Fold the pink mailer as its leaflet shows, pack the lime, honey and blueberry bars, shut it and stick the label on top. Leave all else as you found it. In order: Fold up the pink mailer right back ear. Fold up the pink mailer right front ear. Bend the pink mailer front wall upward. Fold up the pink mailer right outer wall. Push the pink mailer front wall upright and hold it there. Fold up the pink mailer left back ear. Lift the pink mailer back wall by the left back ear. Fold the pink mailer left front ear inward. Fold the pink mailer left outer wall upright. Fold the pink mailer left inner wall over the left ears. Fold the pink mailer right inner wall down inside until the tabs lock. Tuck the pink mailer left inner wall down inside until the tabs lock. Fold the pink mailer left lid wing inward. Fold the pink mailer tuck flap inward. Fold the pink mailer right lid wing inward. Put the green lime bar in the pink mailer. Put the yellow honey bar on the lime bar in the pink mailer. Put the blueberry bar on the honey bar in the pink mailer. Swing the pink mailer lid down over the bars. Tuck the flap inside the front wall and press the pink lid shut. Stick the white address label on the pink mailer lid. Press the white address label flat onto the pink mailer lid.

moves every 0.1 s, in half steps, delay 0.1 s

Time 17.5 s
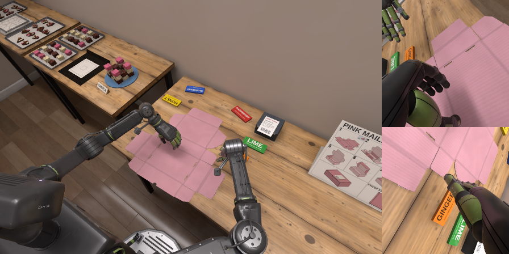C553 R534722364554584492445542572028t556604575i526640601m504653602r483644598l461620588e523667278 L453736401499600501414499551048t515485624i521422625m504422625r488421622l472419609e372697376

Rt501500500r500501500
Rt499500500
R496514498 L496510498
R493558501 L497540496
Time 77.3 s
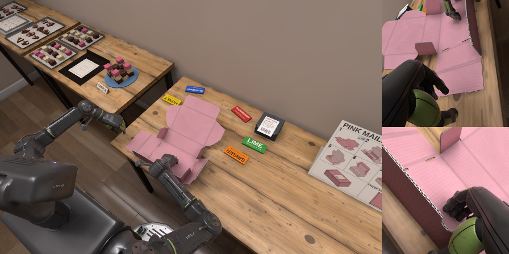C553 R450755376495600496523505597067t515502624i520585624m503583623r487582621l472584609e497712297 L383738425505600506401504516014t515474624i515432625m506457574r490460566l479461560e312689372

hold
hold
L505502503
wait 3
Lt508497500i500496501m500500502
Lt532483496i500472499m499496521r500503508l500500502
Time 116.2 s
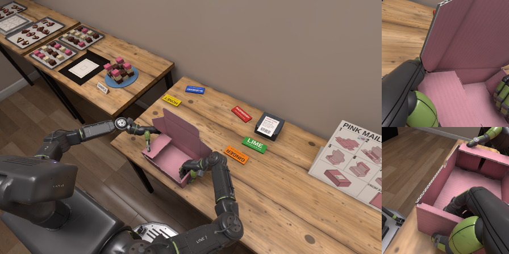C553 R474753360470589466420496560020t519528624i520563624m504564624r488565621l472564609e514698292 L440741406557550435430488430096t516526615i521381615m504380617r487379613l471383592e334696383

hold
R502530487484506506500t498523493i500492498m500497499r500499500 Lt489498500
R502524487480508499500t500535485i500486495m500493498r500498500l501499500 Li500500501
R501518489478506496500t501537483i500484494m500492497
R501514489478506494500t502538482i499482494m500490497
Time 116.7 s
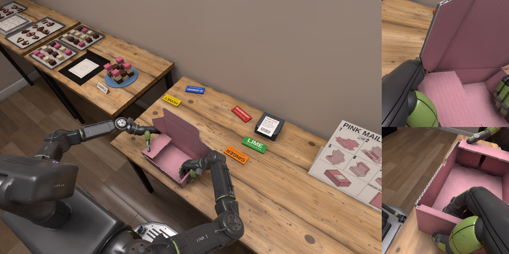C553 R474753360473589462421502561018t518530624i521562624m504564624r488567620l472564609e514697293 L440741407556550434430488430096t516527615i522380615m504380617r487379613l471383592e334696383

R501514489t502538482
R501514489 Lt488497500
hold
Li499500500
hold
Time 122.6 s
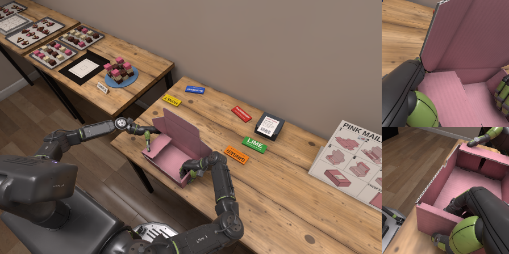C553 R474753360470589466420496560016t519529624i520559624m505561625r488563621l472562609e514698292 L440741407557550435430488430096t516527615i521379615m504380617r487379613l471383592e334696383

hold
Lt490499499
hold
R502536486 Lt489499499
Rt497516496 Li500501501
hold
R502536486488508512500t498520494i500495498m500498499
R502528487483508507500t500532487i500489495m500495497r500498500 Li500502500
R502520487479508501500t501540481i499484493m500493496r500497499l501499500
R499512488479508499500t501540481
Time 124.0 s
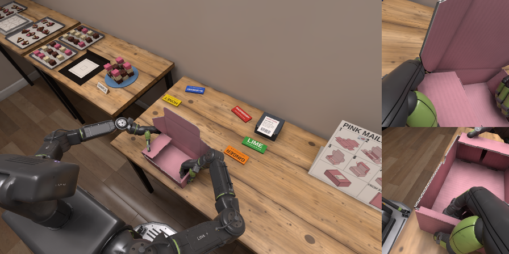C553 R474753359476588458422509562013t516532624i520559624m504561624r488563620l472562609e515696294 L440742407557550435430488430096t515527614i521381615m504380617r487379613l471383592e334696383

Lt491499500i500499500
hold
Rt505537481l501498500
R499506493491504505500
Lt491499500
hold
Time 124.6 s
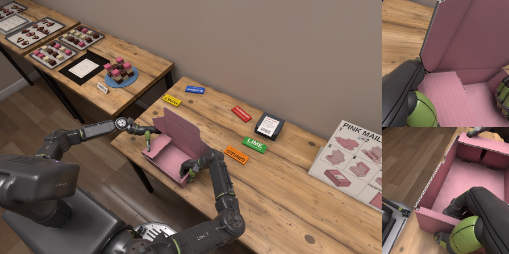C553 R474753359477588458422509562013t516532624i520559624m504561624r488563620l472561609e515695294 L440742407557550435430488430096t516528614i522380615m504380617r487379613l471383592e333696383

hold
R497504492496502505500l501497499 Lt492498501i499500501
R497502492499502502500
R497500492503502499500 Li499500500
R496498494505502498500
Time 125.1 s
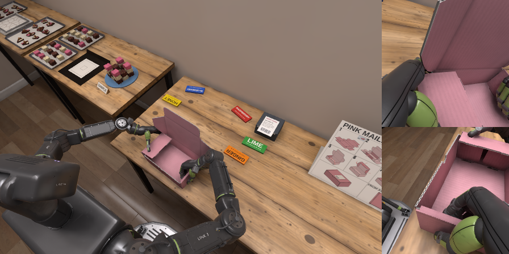C553 R475753359478588459422509562011t517533624i520558624m504560624r488562620l472560609e515695293 L440742407557550435430488430096t517528614i521380616m504380617r487379613l471383592e333696383

Li500501500
Rt504533483r500499500 Lt490498500
Rt504532483
Rr500499500
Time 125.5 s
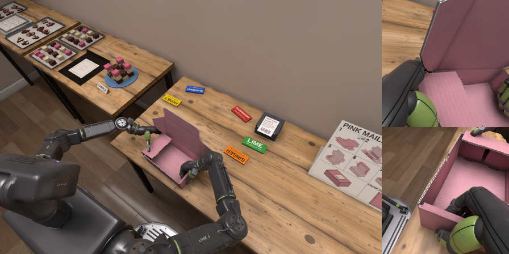C553 R475753358480590461422510562005t517537623i520556623m504558623r488559620l472558608e516695291 L440742407556550434430488430096t516527614i521380616m504380617r487379613l471383592e333696383

Rr500499500
hold
Rr500499500 Li501500500
hold
Rt504529485i500488495m500496498
R497502501500504509500t503523490i500491497m500497499l501501501
R499508502500504513500t502519492i501494498m500499499r500501501
R500516500498504517500t502516494i501496499
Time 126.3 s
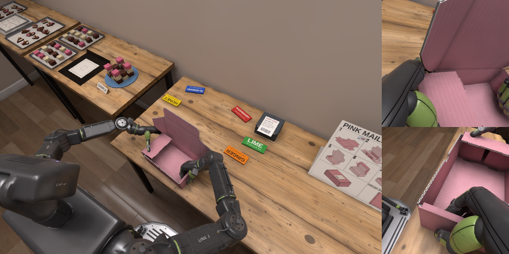C553 R474753358478589461422508562006t517536623i520556623m504557623r488558620l472559609e516696291 L440742407556550435430488430096t516527614i521380615m504380617r487379613l471383592e333696383

R503522499496504518500t501516494i500498499m500501500l500501500 Li500501500
R504528497493506519500t499515494m500502501 Lt492499501
R505534498490506522500t499515495i500499500 Lt492499500
R506536496t499515495i500501500m500502501
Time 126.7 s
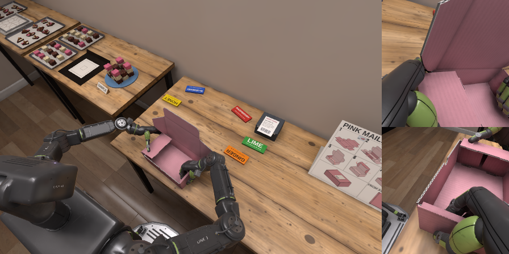C553 R474753359473589464421501561009t518532624i520554622m504558623r488559621l473560609e515697291 L440741406556550435430488430096t516527615i521380615m504380617r487379613l471383592e334696383

Rt499515495
R507536495483506516500
hold
Rt498514496i500501501 Lt492501500
hold
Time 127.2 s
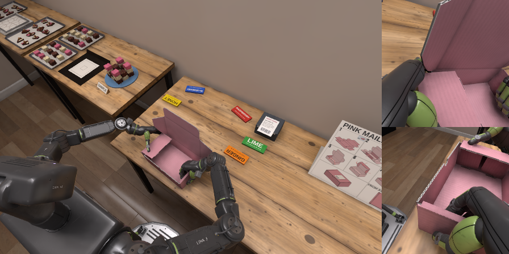C553 R474753359473590466421499561011t519531624i520556623m504559624r488559620l473560609e515698291 L440741406557550435430488430096t516526615i521380615m504380617r487379613l471383592e334696383

Lt493501499
hold
Rt498517495i500498499 Lt492501499
R506536492t499526490i500494497m500497499r500499500l500499500 Lt492501499
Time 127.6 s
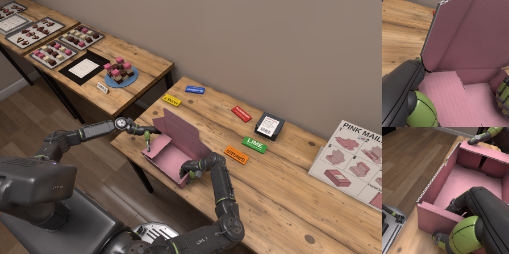C553 R474753359472590466421499561012t519531624i520556624m504559624r488559620l473560609e515698291 L440741406557550435430488430096t516526615i521380615m504380617r487379613l471383592e334696383

R504538491t499527489i500493497
Rt500528489i500494498m500496499 Lt492501499
Rl499499500 Lt497499500r500505504l500505504
Lt499495502i500502501m500502500
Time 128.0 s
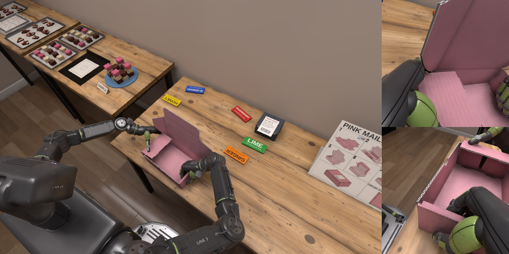C553 R474754359473590466421499561007t519532624i520553622m504556623r488559620l474559609e515698291 L440741406557550435430488430096t516527615i521380615m504380617r487379613l471383592e334696383

Rl499499500
Lt498495502m500502501r500501501
Li500502501r500502501
Lt497496502
Ll500501501
Lt496498501
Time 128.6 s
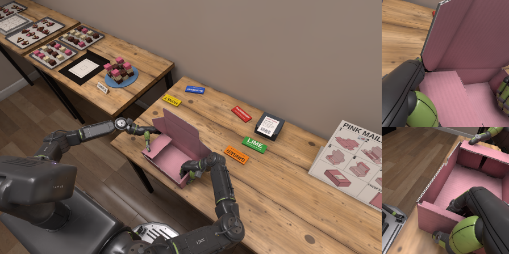C553 R474754359473590466421499561007t519532624i521553622m504555623r488558620l473558609e515698291 L439742406557551435429489430096t519524616i521381615m504381617r487382616l471388596e334696383

Lt496499501i500501501
Lt496500500m500500501
R503536490477508520500 Li500500501
R502532487473506523500 Lt496501499
R502532487473506525500t500528489 Li500501500
R501530485469508527500r500499500 Li500501500m500500499
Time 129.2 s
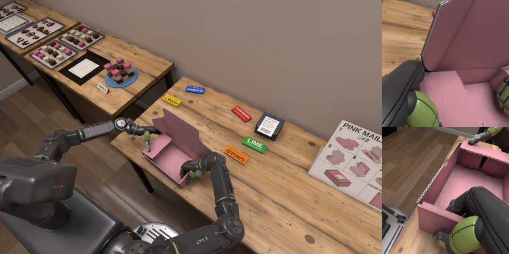C553 R474753358472589464421499561007t517532624i521553622m504555623r488558620l473558609e514698292 L439742406557551435430489430096t519525615i521380615m504381618r487382616l471389597e334696383

R499530484468508529500
R502530483466506528500
Rr500499500
Rt505528489
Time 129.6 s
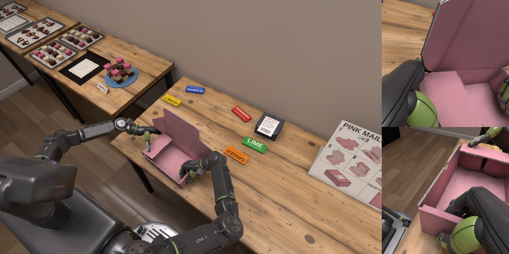C553 R473752358468586460420499561007t513532624i521553622m504555623r488557620l472558609e514698293 L440742406557551435430489430096t519526615i521380615m504381617r487383616l471389597e334696383

Lt496500500
R501534485r500499500
hold
hold
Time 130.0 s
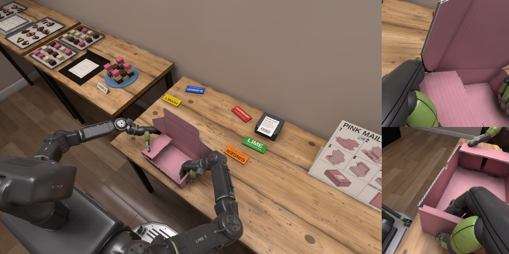C553 R473752358468586459420499561007t513532624i521553622m504555623r488556620l472558609e514698293 L440742406557551435430489430096t519526615i521380615m504381617r487383616l471389597e334696383

R501536485472508522500t505525490i500497498m500501500
R499538484470508521500t505521493i500499500m500502501
R497540483471508519500t504518494i500501500m500503501r500501500e478516518
R498542481471508519500t504515496i500502501
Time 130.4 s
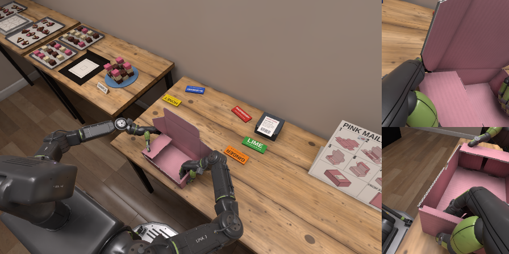C553 R473752358468585459421500561008t512532624i521553622m504556623r488555620l472558609e514698293 L440742406557551435430489430096t519526615i521380615m504381617r487383616l471389597e334696383

Rt504514496m500502501r500501501
Rt504513497i500502501r500501501
Rt504512497i500502501m500501501
Rt504512497m500501500
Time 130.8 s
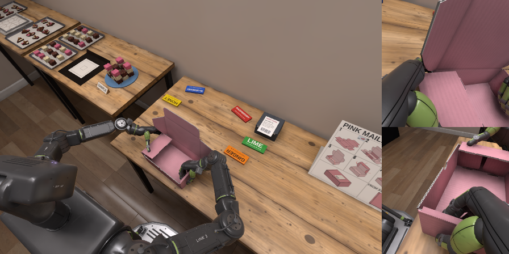C553 R473752358468585459421501562012t512530625i521556624m504559624r488557621l472558609e514697293 L440742406557551435430489430096t519526615i521380615m504381617r487383616l471389597e334696383

Rt504511497i500502500m500501500
hold
Ri500501500
R504502502500500500500 L504502502500500500500
hold
Rt502510497i500499500m500499500
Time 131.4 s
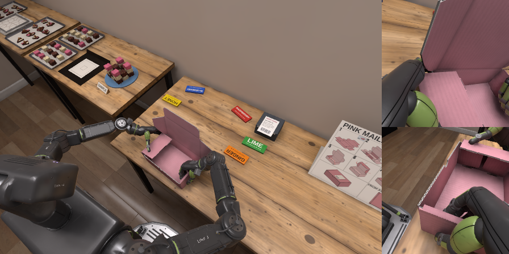C553 R474752358474589463421502561011t515533624i521558624m504560624r488557621l472558609e516696291 L440742407557550435430488430096t519526615i521380615m504381617r487383616l471389597e334696383

Rt501509498
L498500495
R496500498494502508500t502509498
R496508494487502514500
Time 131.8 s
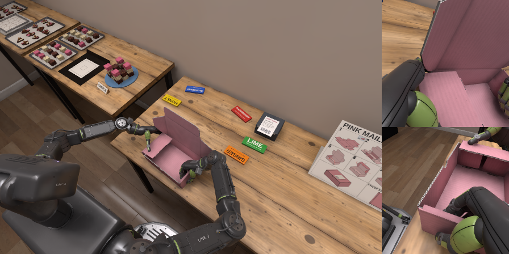C553 R474752358470587460421501562010t513533624i521557624m504559624r488557621l473558609e515696292 L440742407557550435430488430096t518526615i521380615m504381617r487383616l471389597e333696383

R494520488480504519500
R493532483474504521500 L498504495504500500500
R493544479471504524500 L496508494506500501500
R493548477470504521500 L498508495
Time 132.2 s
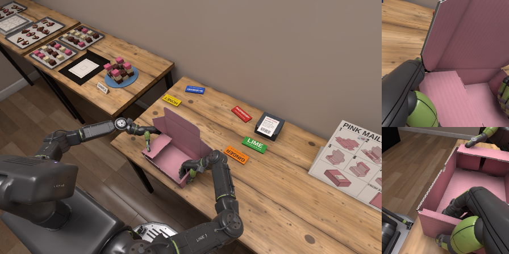C553 R473751358465583457422499563013t511529625i521557624m504559624r488557621l472558609e514697294 L440741406557550435430489429096t519526615i520380615m504381617r487383616l471389597e333696383

R504502502500500500500 L504500502500500500500
hold
R498498504491502514500t503512497i500499500m500499500
hold
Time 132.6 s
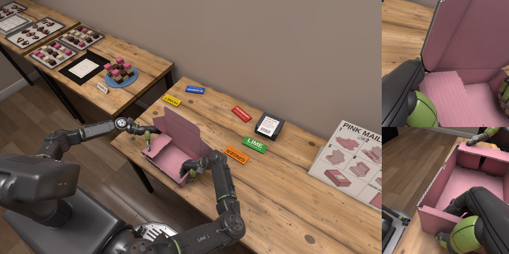C553 R474751359468586459421500562010t515533625i521557624m504559624r488557621l472558609e515697292 L440742407557550435430488430096t519526615i521380615m504381617r487383616l471389597e333696383

hold
R496500498 L500502496
hold
hold
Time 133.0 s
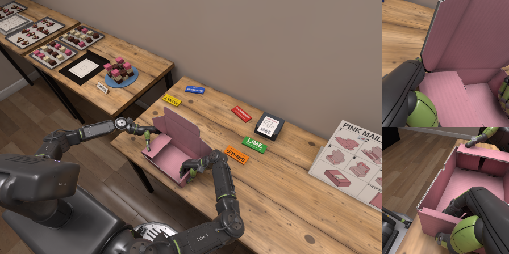C553 R473751359466584458422499562010t513532625i521556624m504558624r488557621l473558609e514697293 L440741407557550435430488429096t518526615i521380615m504381617r487383616l471389597e333696383

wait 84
R495504496503504499500t504517494i500497499m500499499r500499500
R495506493511504492500t504522492i500494498m500497499l500499500 L502504496
R494506490514504489500t503517495i500497499m500498500l500501500
R494506490515506487500t501505499i500503501m500503501r499504500l500504500 L500506496
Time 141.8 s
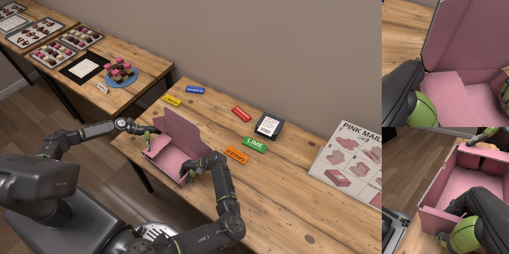C553 R473752358470587462422500563007t515534624i521555624m504557624r488556621l472558609e515697291 L440742407557550435430488429096t519526615i521380615m504381617r487383616l471389597e333696383

R492510489518504486500t500498500i500506501m500505501r499505500l500506500 L500506496
R492512489516502485500t500496500i500506501m500505501r500505500l500505500
R494504495511502490500t500496501i500504501r500503500
hold
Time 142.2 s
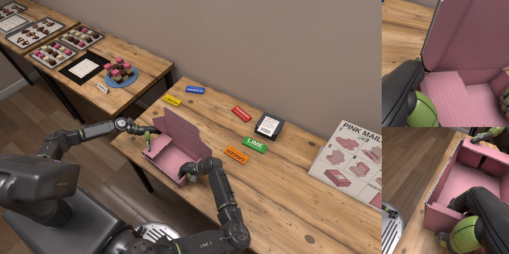C553 R473754357479594473424501565012t515533624i521561625m504561625r487561621l472563609e518697284 L440742407557550435430488429096t519526614i521380615m504381617r487383616l471389597e333696383

Rt500499500
Rt500504500i500495500m500496500r500496500l500497500
Rt501511497i500495498m500497499
R502498496t500504500i500496500m500496500r500497500l500497500
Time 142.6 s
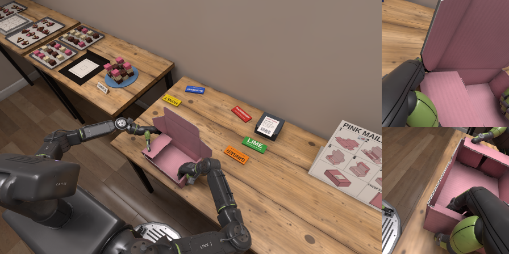C553 R472754357480595475424501565015t515532624i521562626m504562625r487562621l472564609e518697284 L440742407557550435430488429096t520527614i521380615m504381617r487383616l471389597e333696383

Rt501511496i500495498m500498499r500496500l500495500
Rt502521492i499490497m500496498
Rt502522491i499490496
Rt503524490i499489496m501495498r501496498
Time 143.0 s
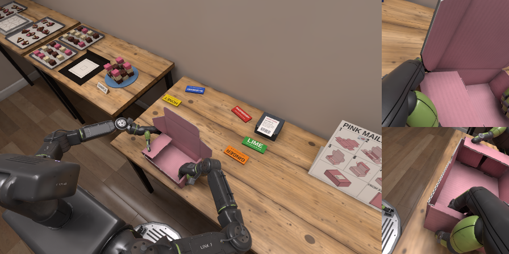C553 R473754357480595475424501565007t515536624i521557625m504558625r487558622l472558609e518697283 L440742407557550435430488429096t520526614i521380615m504381617r487383616l471389597e333696383

Rt504533483i500485493m501494497r501494498
Rt505534482i500484492m501493497
Rt505535482i499482492m500492497r500495498l500498500
Rt505535481
